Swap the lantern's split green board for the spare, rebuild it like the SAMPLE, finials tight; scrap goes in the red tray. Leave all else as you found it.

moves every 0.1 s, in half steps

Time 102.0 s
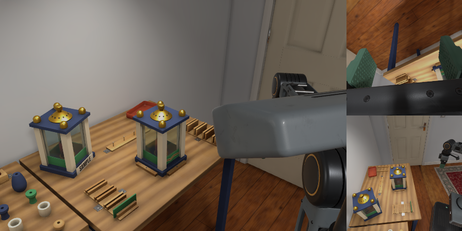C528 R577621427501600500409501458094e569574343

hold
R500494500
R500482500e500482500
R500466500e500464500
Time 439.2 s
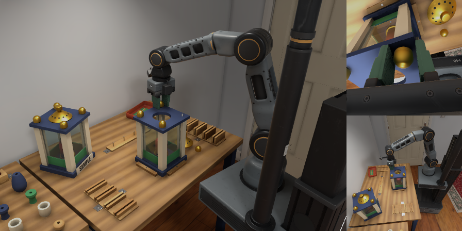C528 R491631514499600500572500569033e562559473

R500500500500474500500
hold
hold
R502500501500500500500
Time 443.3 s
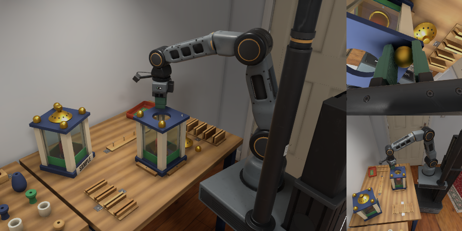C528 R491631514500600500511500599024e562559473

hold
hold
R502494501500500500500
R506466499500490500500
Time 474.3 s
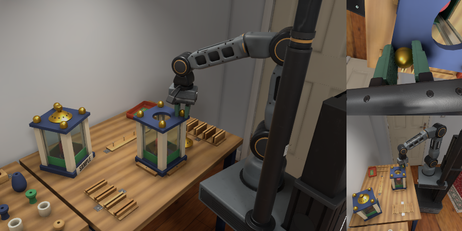C528 R511631496500600500407500536025e584554460

R500500500498620499500
R500500500498620499500
R500500500500622500500
R500500500500622500500
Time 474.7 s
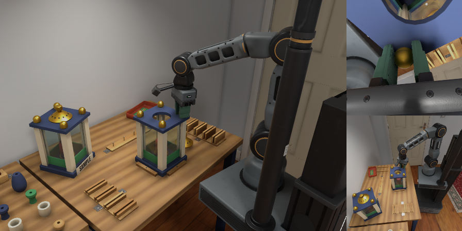C528 R511631496500600500469500595024e583554460

R500500500498622499500
R500500500498594499500
R500500500500546500500
R500498500500512500500
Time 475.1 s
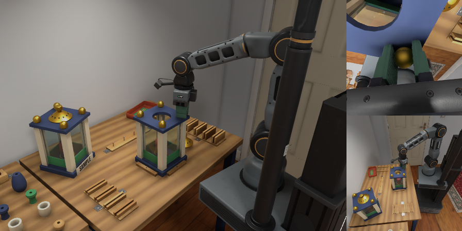C528 R511631496500600500523500597024e583554460

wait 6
R500498500500500500510
R500498500500500500509
hold
hold
hold
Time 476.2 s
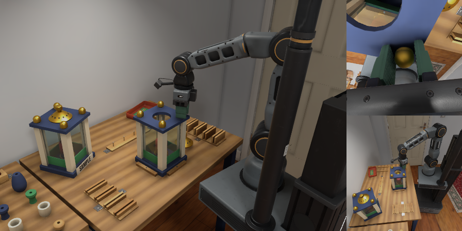C528 R511631496500600500523500597035e584554460

hold
R500500500500474500500
R500500500500426500500
R500500500500392500500
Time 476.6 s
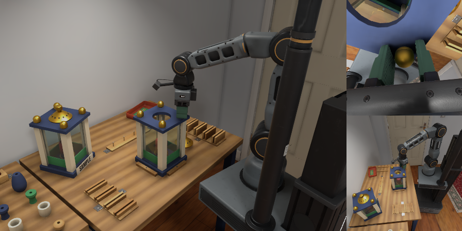C528 R511631496500600500498500600033e583554460

R500500500500380500500
R500500500500378500500
R500500500500380500500
R500500500499380502500
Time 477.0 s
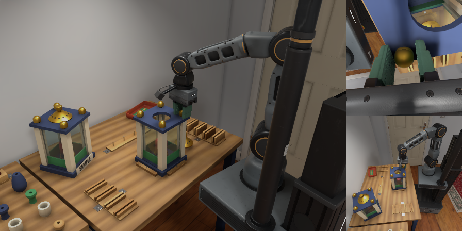C528 R511631496500600500422500562033e583554460

R502500501501378503500
R502500501502378501500
R500500500502380501500
R498500499500380500500
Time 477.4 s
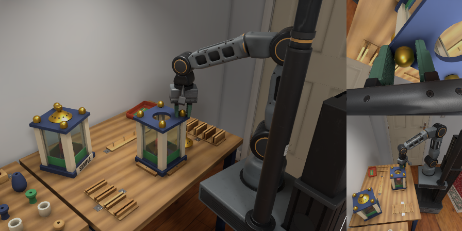C528 R511631496500600500403500478033e584554460

R500500500500380500500
R500498500500378500500
R500500500502378501500
R500500500502378501500
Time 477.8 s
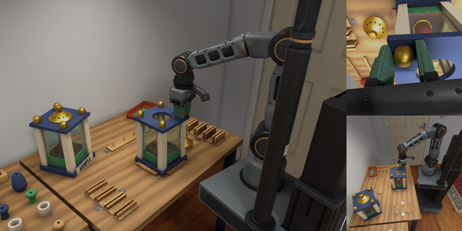C528 R511631496500600500456500410033e584554460

R502500501500380500500
R500500500500380500500
R500500500502378501500
R500500500502378501500
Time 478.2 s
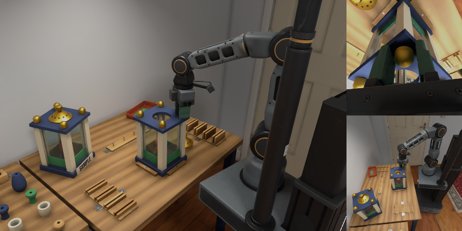C528 R511631496500600500543500410033e584554460

R500500500500380500500
R500500500500380500500
R500500500502378501500
R502500501502378501500
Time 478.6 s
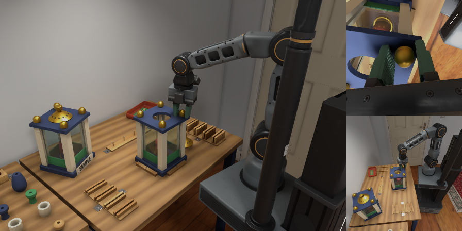C528 R511631496500600500597500477033e584554460

R500500500500380500500
R500500500500380500500
R500500500499378502500
R500498500499406502467
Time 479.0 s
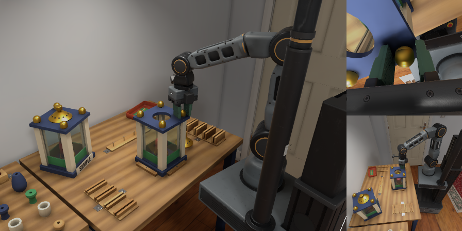C528 R511631496500600500579500561033e583554460

R500498500502454501500
R500500500
R500500500500498500500
hold
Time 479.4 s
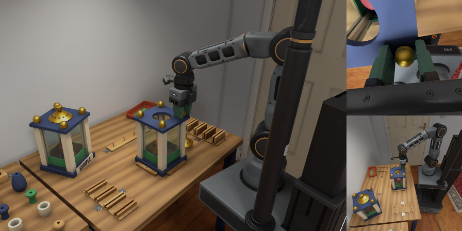C528 R511631496500600500564500576033e584554460

hold
hold
hold
hold
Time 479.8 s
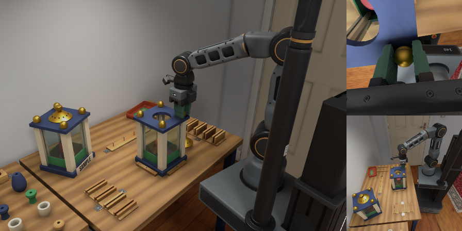C528 R511630496500600500564500577025e584554460

hold
R500500500500526500500
R500500500500570500500
R500500500500600500500
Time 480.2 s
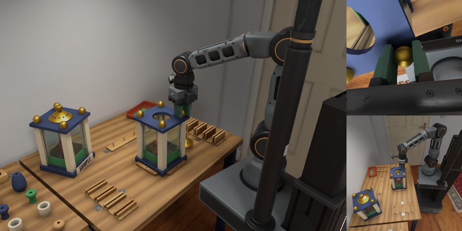C528 R511630496500600500586500551025e584554460

R500500500498610499500
R500500500498612499500
R500500500498614499500
R500500500498614499500
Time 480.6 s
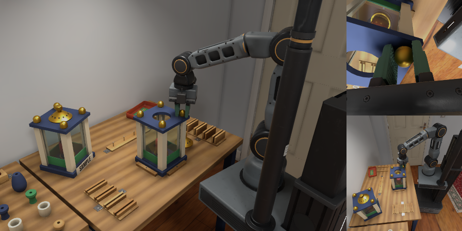C528 R511631496500600500596500471025e584554460

R500500500498614499500
R500500500498612499500
R500500500498612499500
R500500500498612499500
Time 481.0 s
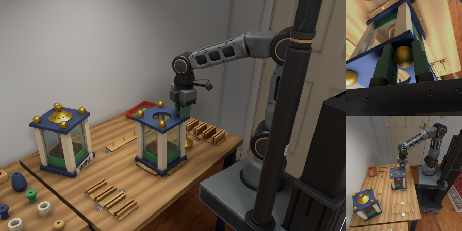C528 R511631496499600500544501410025e584554460

R500500500498614499500
R500500500498614499500
R500500500498614499500
R500500500498614499500
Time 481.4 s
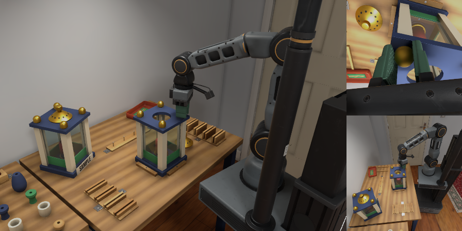C528 R511631496500600500463500407025e584554460

R500500500498616499500
R500500500498616499500
R500500500500616500500
R500500500500616500500
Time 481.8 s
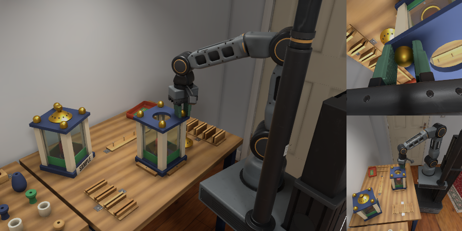C528 R511631496500600500407500465026e584554460

R500500500500616500500
R500500500500614500500
R500500500500614500500
R500500500499616502500
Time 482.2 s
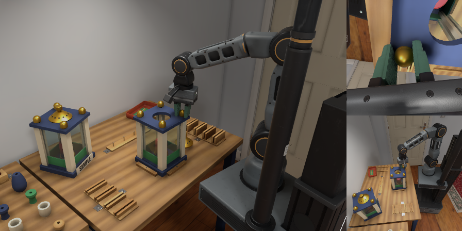C528 R511631496500600500411500545026e584554460

R500500500497616501500
R500500500498614499500
R500500500499614497500
R500500500501600498500
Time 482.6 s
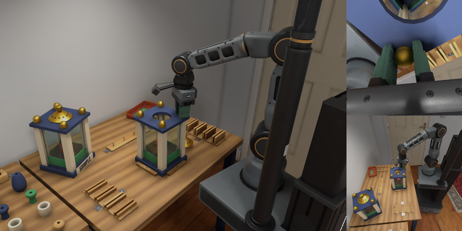C528 R511631496500600500472500596026e583554460

R500500500500574500500
R500500500500548500500
R502500501500530500500
R500500500500518500500
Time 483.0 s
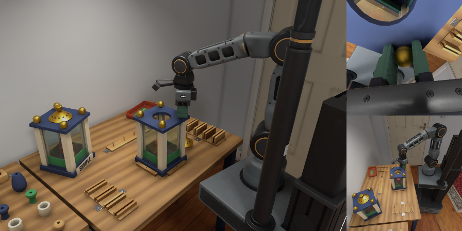C528 R511631496500600500503500600024e584554460

R500500500
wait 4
R500502500
hold
hold
R500502500500502500512
hold
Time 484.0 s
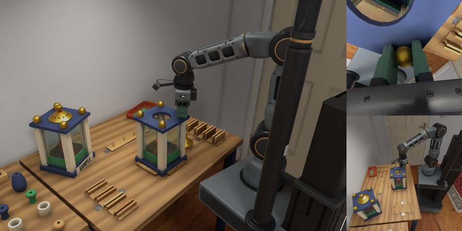C528 R511631496500600500505500600024e584554460

hold
hold
hold
hold
R500484500500496500500
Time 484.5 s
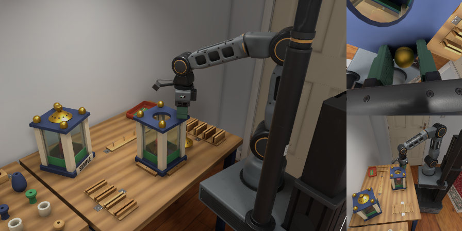C528 R511631496500600500506500600036e583554460

R501454503500490500500
R505430515500466500508
R509420537500430500500
R515438562500402500500
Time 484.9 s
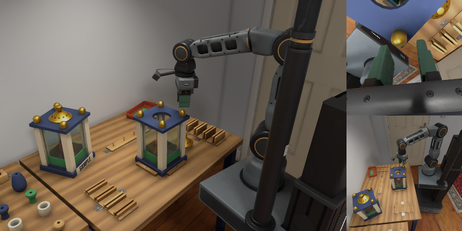C528 R512618500500600500479500598036e586554459

R521472582500394500500
R521516585502392501500
R519556570502392501500
R513584549502392501500
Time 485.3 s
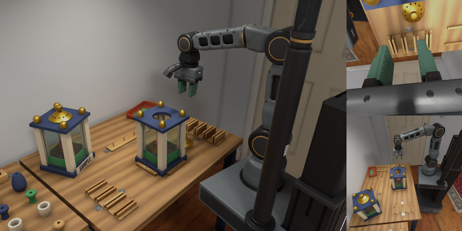C528 R517619516499600500416500554042e581554463

R509600534503392499500
R505604525503390499500
R506606516503390499500
R505604510502394501500
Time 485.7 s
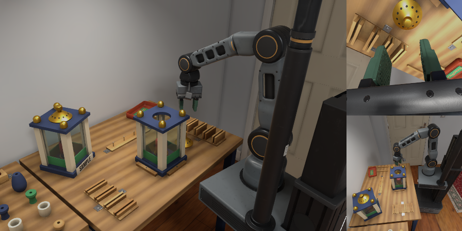C528 R518641522500600500403500476044e574555469

R503600507500398500500
R501588503500410500500
R502568501502428501500
R502542501502454501500
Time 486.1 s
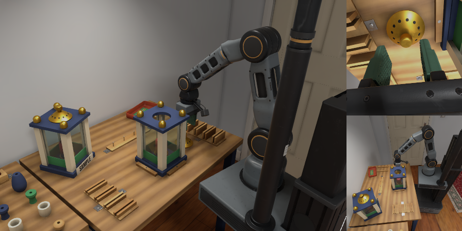C528 R518659523500600500438500422044e567558476

R500518500500480500500
hold
hold
hold
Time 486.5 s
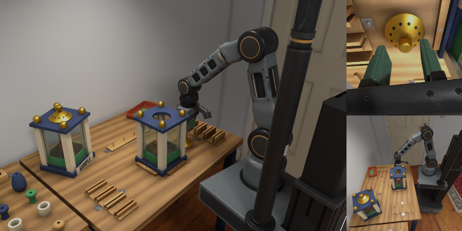C528 R518662523500600500445500417044e566558477

R490524508
R481548514
R485556512
R495544504
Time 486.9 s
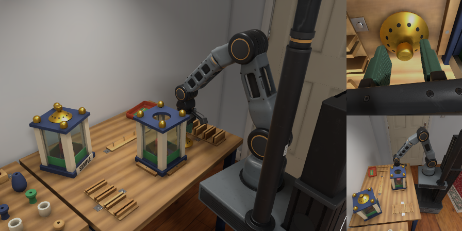C528 R516671525500600499445500417044e560561482

R500526500502500501500
hold
hold
R500498500500500500460
R500500500500500500460
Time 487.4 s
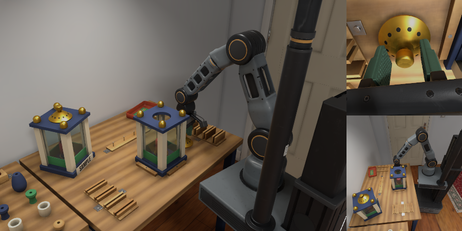C528 R516673525500600500445500417044e559562484

R500500500500500500460
hold
R500500500500500500460
R500500500500500500467
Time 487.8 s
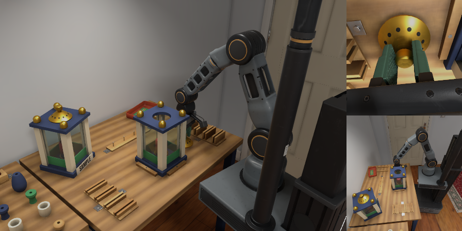C528 R516673525500600500445500417024e559562484

hold
hold
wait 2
R500468500
R500434500500502500500
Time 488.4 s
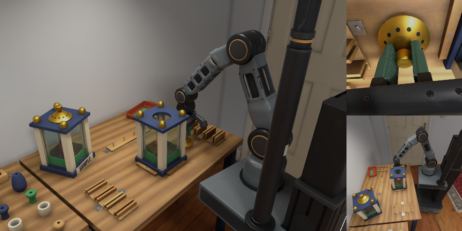C528 R516671525500600500445500417023e560562483

R499404497500504500500
R498388496500504500500
R496378495500504500500
R494374491498504499500
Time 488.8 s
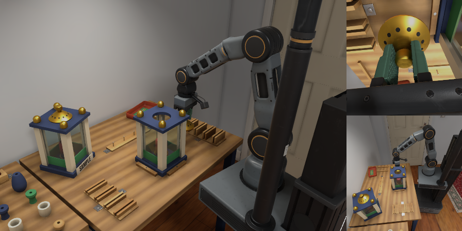C528 R515648524499600501442500418023e570557473

R492376487498504499500
R488376482500504500500
R482380472500506500500
R475390458498506499500
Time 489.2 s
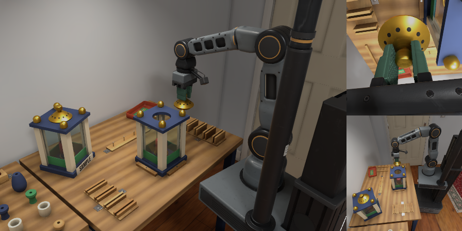C528 R513622520500600501439500421023e577555466

R464420438498504499500
R455454423498504499500
R457488430
R468508446499502502500
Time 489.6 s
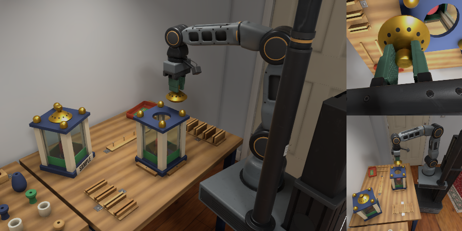C528 R505610506501600501437501422023e578555464

R484512470
hold
R498500499
hold
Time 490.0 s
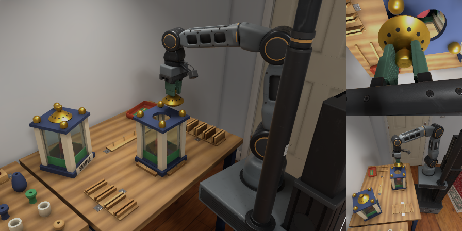C528 R502612502500600500436500423023e578555463

R495502497
R476506482
R454512468
R451520466
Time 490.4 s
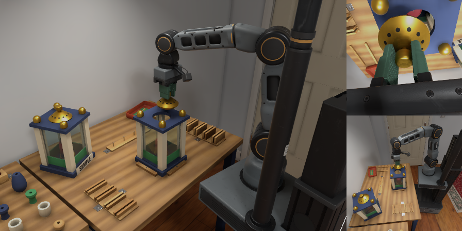C528 R496614498500600500436500423023e575555464

R462528473
R481536485
R493540493
R500532500
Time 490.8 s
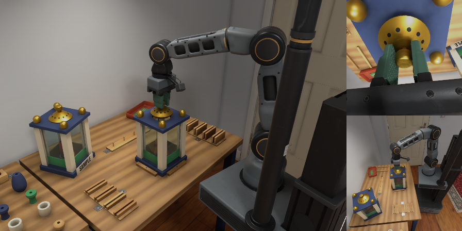C528 R492621495500600500437500423023e570556465

R502522501
R500516500
R500514500
hold
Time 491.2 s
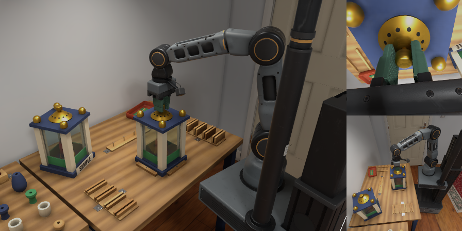C528 R492624495500600500437500423023e570556465

hold
hold
R502502501500500500528
hold
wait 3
